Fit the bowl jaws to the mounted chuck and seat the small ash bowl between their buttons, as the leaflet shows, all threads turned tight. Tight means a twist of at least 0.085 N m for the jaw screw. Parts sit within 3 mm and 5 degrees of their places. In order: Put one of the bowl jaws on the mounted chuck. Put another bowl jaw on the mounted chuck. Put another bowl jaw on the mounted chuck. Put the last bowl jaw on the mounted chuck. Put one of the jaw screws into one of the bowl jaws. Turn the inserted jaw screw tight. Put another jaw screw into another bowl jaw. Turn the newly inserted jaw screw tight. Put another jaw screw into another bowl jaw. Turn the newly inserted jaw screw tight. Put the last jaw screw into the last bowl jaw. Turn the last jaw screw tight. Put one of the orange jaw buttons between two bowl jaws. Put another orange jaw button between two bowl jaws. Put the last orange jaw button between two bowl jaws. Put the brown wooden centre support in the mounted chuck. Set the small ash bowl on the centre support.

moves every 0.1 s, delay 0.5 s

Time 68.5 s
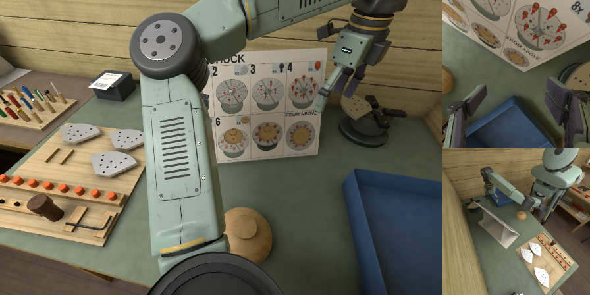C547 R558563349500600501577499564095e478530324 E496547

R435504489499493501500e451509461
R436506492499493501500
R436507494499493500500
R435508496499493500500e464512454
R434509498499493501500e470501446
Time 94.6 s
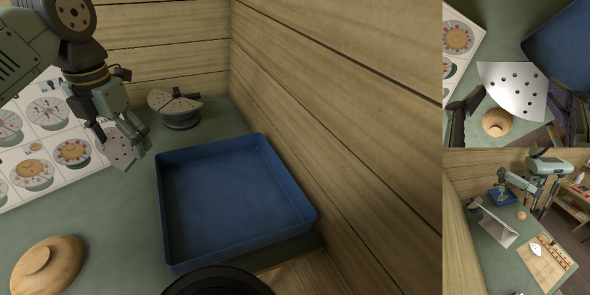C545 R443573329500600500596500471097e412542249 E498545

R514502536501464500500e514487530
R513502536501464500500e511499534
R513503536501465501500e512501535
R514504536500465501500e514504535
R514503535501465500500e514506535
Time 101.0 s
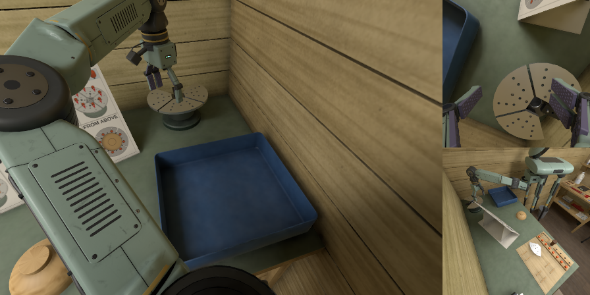C545 R453575385499600501429499570107e438532301 E498545

R461491448499516499500e478520457
R461492448499516499500e484514457
R461494446499516500500e488512454
R463495449499515500500e495503454
R463496450499515500500e500498455
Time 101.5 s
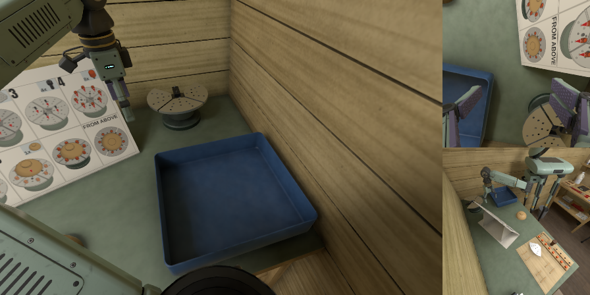C545 R432569357499600501452499588107e421532273 E498545

R466498455499513500500e501501460
R473500463499511500500e502502469
R481504474499508500500e503501477
R488506483499505500500e504498484
R493505491e504496490
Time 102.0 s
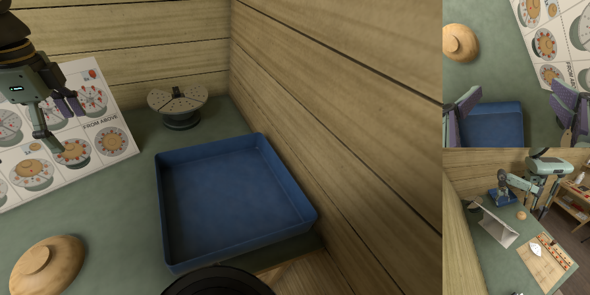C545 R410565326500600501483499599107e413539242 E498545

hold
hold
hold
hold
Re496508502
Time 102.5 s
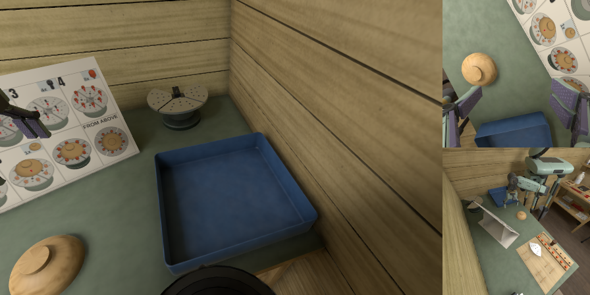C545 R401567313500600500496500600107e414540231 E498545

Re492516505
Re491519507
hold
Re497507503
hold
hold
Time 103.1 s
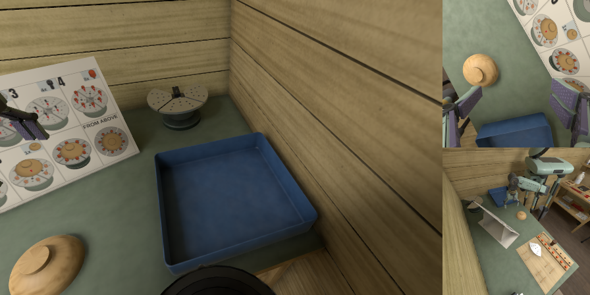C545 R400567313500600500496500600107e413542231 E498545

hold
B501500503
B504501514
B510502530
B515503547
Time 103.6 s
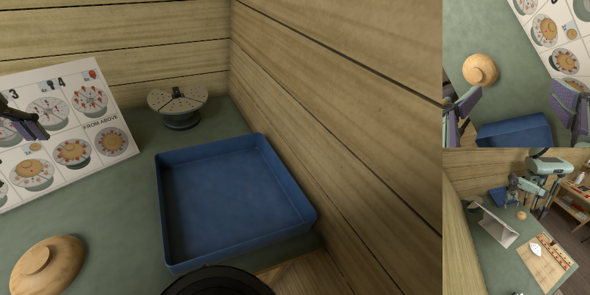C545 R400567313500600500496500600107e411546233 E498545

B518503557
B519504562
B519504559
B517503553
B512502540
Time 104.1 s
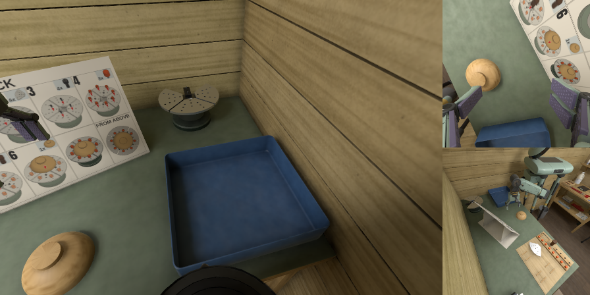C545 R400567313500600500496500600107e412546234 E498545

B506501522
hold
hold
hold
hold
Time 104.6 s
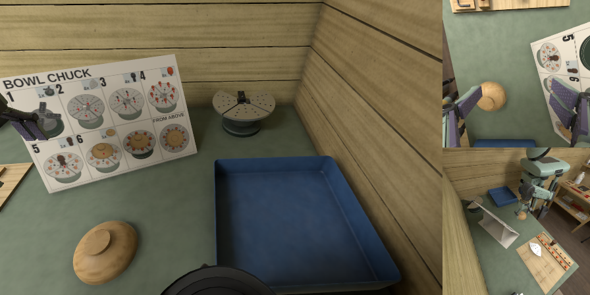C545 R400567313501600500496500600107e412546233 E498545

hold
R492503500500500500488e502495498
R482507501e505489496
R469512502e506485497
R459516502e502493503
R453519502
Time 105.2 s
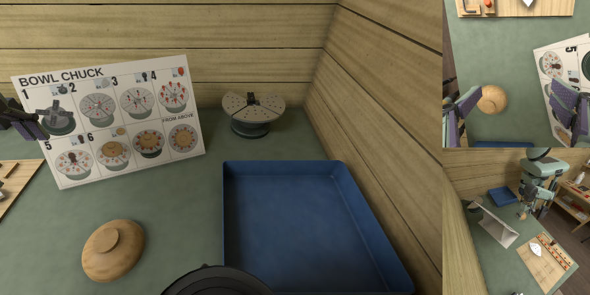C545 R400567313500600500496500600107e411546233 E498545

R452521502
R450521502500499501500
R451521502
R451523502
R451524503
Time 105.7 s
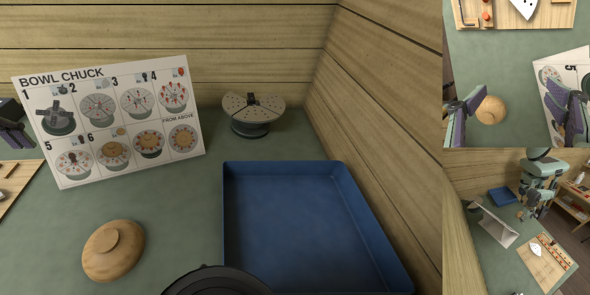C545 R388572314501600499496501600095e413542233 E498545

R451524503501499502500
R455525502
R459525502
R467524503
R478519502
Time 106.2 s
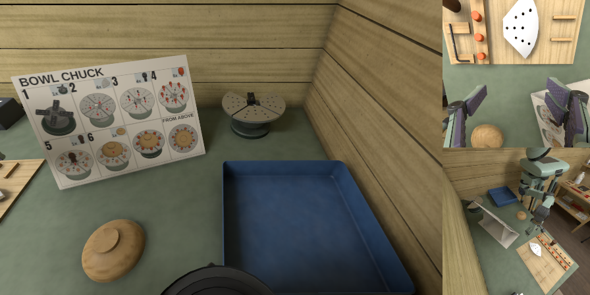C545 R362583314501600499495501600095e410548243 E498545

R487515501
R494509500
R498503501
hold
hold
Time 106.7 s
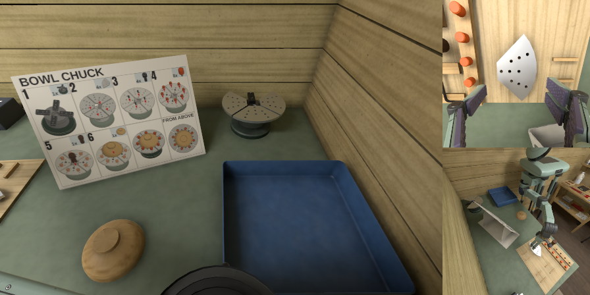C545 R340596315501600500494500600095e409555261 E498545

R501506500
R502512500
R502515499
R501514499
R500512500
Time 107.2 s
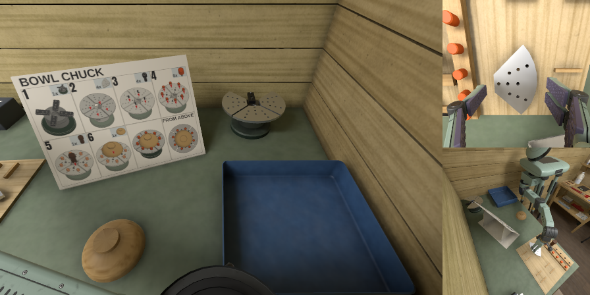C545 R336600316500600500494500600095e409557265 E498545

R500509500
R500506500
R500503500500500500479
hold
R500501500
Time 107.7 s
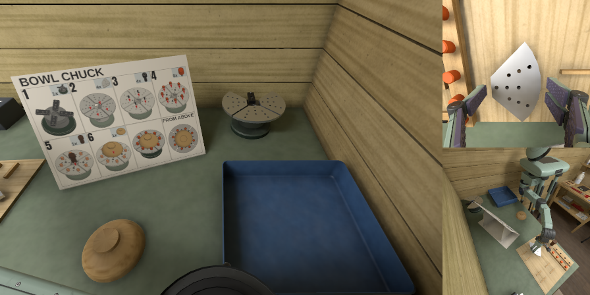C545 R337606315500600500494500600095e408560261 E498545

hold
hold
hold
R500499500
R500494500
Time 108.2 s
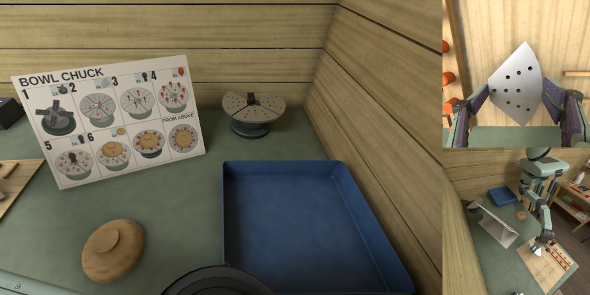C545 R337608315500600500494500600085e408561261 E498545

R500487500
R502478500
R507470499
R518461501
R531455503
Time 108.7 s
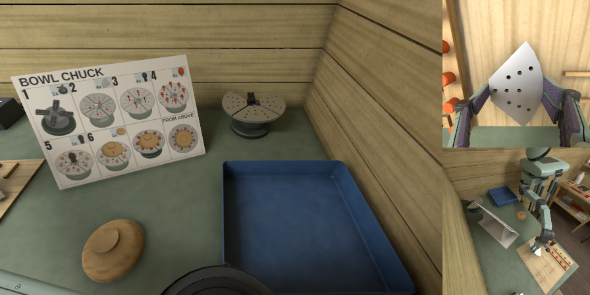C545 R337608315500600500494500600084e408561261 E498545

R542455507
R549459509
R554465512499501498500
R557469514
R559473516
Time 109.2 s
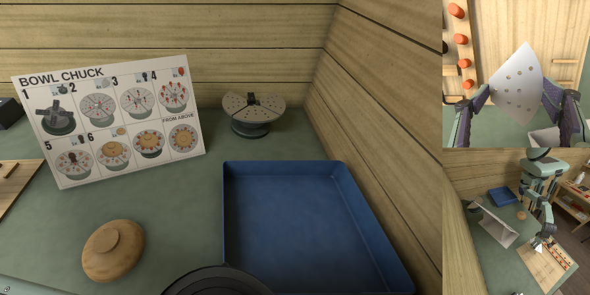C545 R342593316499600500494500600084e409554259 E498545

R560475516
R561477518e505490500
R560480520500501499500e502496507
R561482522e501499514
R561484522e501500520
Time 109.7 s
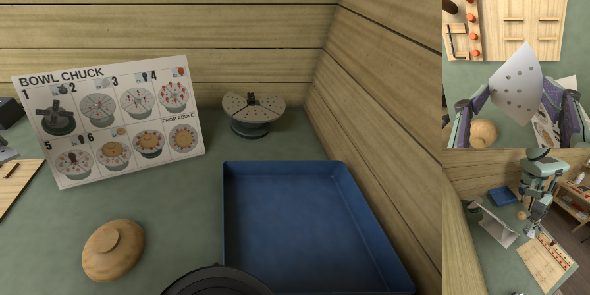C545 R370574322499600499495501600084e411543248 E498545

R562486523e503498523
R561488524500501499500e505495527
R561489526e506496531
R559490526e509494533
R560492527
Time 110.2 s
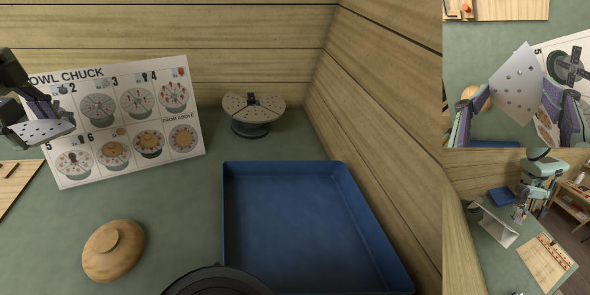C545 R402563332499600499496501600084e413538249 E498545

R560494528
R558495529501501499500
R559497530
R558499531
R558500533
